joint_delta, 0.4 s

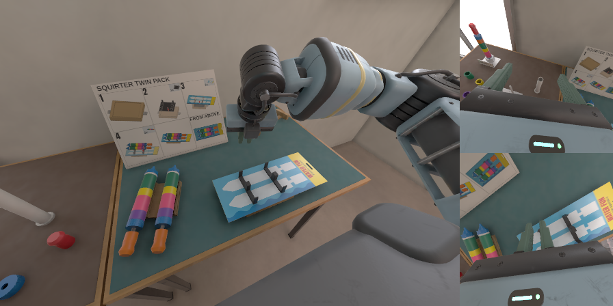R joints 128 45 -82 118 -102 97 90, 517 -202 175, 34 -9 -94, -32 -95 -2, 14. L joints 98 77 -11 134 -114 100 44, 448 419 410, 88 19 -44, 17 -98 -9, 93. Torso joints 323. Base. Head -22 45. Camera 215 -31 463, 65 -27 -71, -38 -93 0

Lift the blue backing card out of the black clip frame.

R489559502518501483470500 L615393412470496617505500 B500500500
